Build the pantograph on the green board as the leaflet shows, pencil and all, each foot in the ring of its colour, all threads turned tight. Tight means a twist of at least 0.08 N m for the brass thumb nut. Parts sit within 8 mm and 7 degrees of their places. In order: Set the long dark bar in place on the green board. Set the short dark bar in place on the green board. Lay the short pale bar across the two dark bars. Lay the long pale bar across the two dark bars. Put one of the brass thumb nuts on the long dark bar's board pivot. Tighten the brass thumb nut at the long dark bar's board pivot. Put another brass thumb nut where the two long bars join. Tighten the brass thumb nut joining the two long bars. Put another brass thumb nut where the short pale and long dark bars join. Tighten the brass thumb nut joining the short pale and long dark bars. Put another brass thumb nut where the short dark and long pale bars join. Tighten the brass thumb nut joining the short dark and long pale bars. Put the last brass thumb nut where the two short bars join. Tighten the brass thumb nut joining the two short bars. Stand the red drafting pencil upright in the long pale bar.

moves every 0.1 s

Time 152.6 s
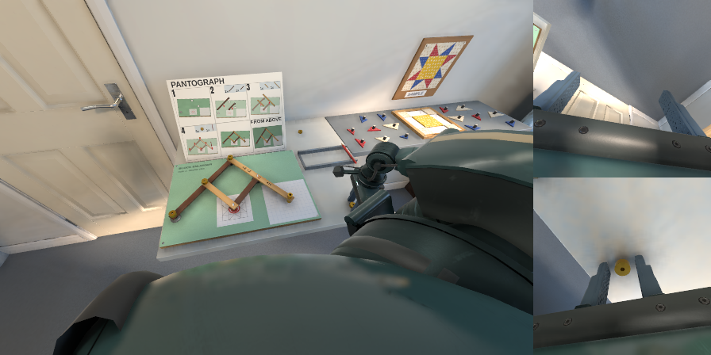C549 R568628334501600499508501600036e615539288 L363548256500600500418500443110e373515185 E465549

hold
hold
hold
hold
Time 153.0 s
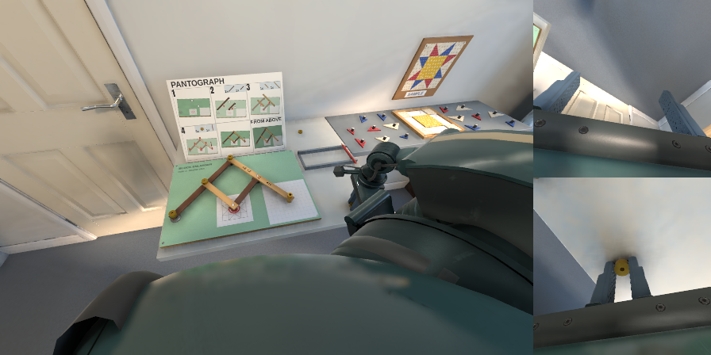C549 R568628334500600499508501600019e615539287 L363548256500600500418500443110e373515185 E465549

hold
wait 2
R500484500
R500468500
R497458501499497499500e503501488
